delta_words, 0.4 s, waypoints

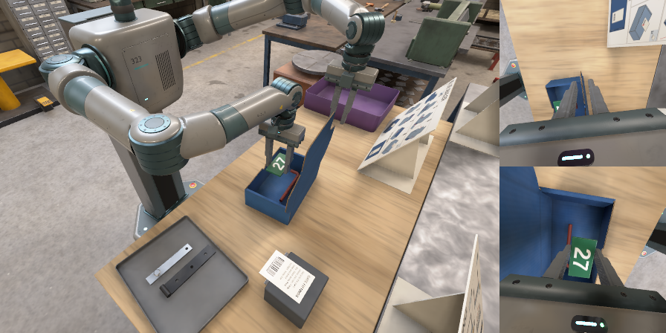R 89 579 593, 0 100 0, -85 0 53, 54. L 278 451 680, -1 100 1, 85 2 -53, 26. Base. Camera 694, 0 70 71, 100 1 0

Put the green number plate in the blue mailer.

R left 5 down 86 near 5 tipaway 0 close 10 L right 0 B500500500
